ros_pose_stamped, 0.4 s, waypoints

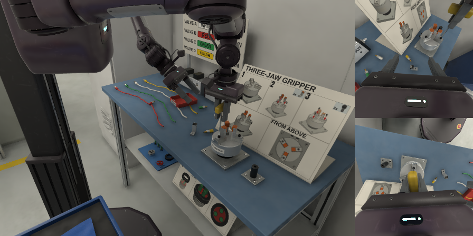R 475 -48 182, 0 0 -100, -71 70 0, 17. L 406 137 174, 66 -38 -65, -50 -87 0, 80. Base. Camera 270 -707 581, 8 85 -51, 100 -9 0
right_pose: {position: {x: 0.4746, y: -0.0479, z: 0.1824}, orientation: {x: -0.384, y: 0.923, z: 0.001, w: 0.002}}
right_gripper: {position: 0.0173}
left_pose: {position: {x: 0.4061, y: 0.1365, z: 0.1742}, orientation: {x: 0.879, y: -0.233, z: 0.401, w: 0.109}}
left_gripper: {position: 0.0799}
base: {forward: 0.0000, left: 0.0000, turn_left: 0.000}

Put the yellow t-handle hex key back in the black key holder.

right_pose: {position: {x: 0.4882, y: -0.0628, z: 0.2103}, orientation: {x: -0.468, y: 0.884, z: 0.001, w: 0.002}}
right_gripper: {position: 0.0000}
left_pose: {position: {x: 0.4058, y: 0.1367, z: 0.1743}, orientation: {x: 0.879, y: -0.233, z: 0.401, w: 0.109}}
base: {forward: -0.0001, left: 0.0000, turn_left: 0.000}
